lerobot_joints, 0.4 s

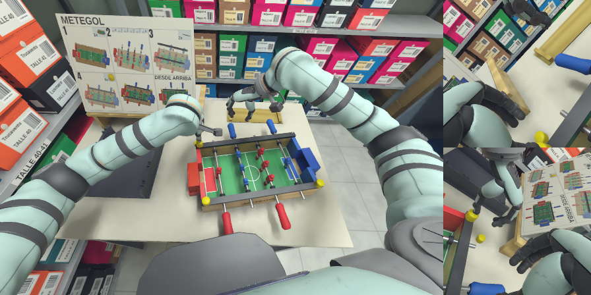R joints 52 55 -31 110 101 -87 23, 494 -158 172, 0 0 -100, 58 82 0, 36, tips 12 15 105, 18 64 105, 3 64 105. L joints 63 22 -53 103 66 -113 99, 489 -26 116, -1 -1 -100, -98 21 1, 31, tips 13 -18 104, 18 -61 105, 4 -61 105. Torso joints 256. Base. Head -12 49. Camera 126 -17 552, 56 -13 -82, -20 -98 2
{"right_j1.pos": 51.7, "right_j2.pos": 55.1, "right_j3.pos": -31.3, "right_j4.pos": 109.7, "right_j5.pos": 101.0, "right_j6.pos": -86.8, "right_j7.pos": 23.3, "right_grip.pos": 45, "right_thumb_x.pos": 12.5, "right_thumb_y.pos": 14.8, "right_thumb_z.pos": 104.9, "right_index_x.pos": 18.1, "right_index_y.pos": 63.6, "right_index_z.pos": 105.3, "right_middle_x.pos": 3.2, "right_middle_y.pos": 63.9, "right_middle_z.pos": 105.2, "left_j1.pos": 63.0, "left_j2.pos": 22.0, "left_j3.pos": -52.6, "left_j4.pos": 103.3, "left_j5.pos": 65.8, "left_j6.pos": -113.1, "left_j7.pos": 99.0, "left_grip.pos": 38, "left_thumb_x.pos": 12.9, "left_thumb_y.pos": -18.2, "left_thumb_z.pos": 104.4, "left_index_x.pos": 17.5, "left_index_y.pos": -61.3, "left_index_z.pos": 105.2, "left_middle_x.pos": 3.6, "left_middle_y.pos": -61.4, "left_middle_z.pos": 105.3, "t1.pos": 256.0, "forward.pos": 0.0, "left.pos": 0.0, "turn_left.pos": 0.0, "pan.pos": -11.5, "tilt.pos": 48.7}

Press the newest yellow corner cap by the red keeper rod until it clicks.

{"right_j1.pos": 51.6, "right_j2.pos": 55.1, "right_j3.pos": -31.3, "right_j4.pos": 109.8, "right_j5.pos": 101.0, "right_j6.pos": -86.8, "right_j7.pos": 23.4, "right_grip.pos": 45, "right_thumb_x.pos": 12.6, "right_thumb_y.pos": 14.5, "right_thumb_z.pos": 104.9, "right_index_x.pos": 18.1, "right_index_y.pos": 63.7, "right_index_z.pos": 105.3, "right_middle_x.pos": 3.2, "right_middle_y.pos": 64.0, "right_middle_z.pos": 105.2, "left_j1.pos": 62.2, "left_j2.pos": 22.6, "left_j3.pos": -53.0, "left_j4.pos": 106.9, "left_j5.pos": 66.6, "left_j6.pos": -116.4, "left_j7.pos": 102.0, "left_grip.pos": 39, "left_thumb_x.pos": 12.5, "left_thumb_y.pos": -17.2, "left_thumb_z.pos": 104.9, "left_index_x.pos": 17.5, "left_index_y.pos": -61.4, "left_index_z.pos": 105.2, "left_middle_x.pos": 3.9, "left_middle_y.pos": -60.8, "left_middle_z.pos": 105.3, "t1.pos": 255.8, "forward.pos": -0.1, "left.pos": 0.0, "turn_left.pos": 0.0, "pan.pos": -11.5, "tilt.pos": 48.7}
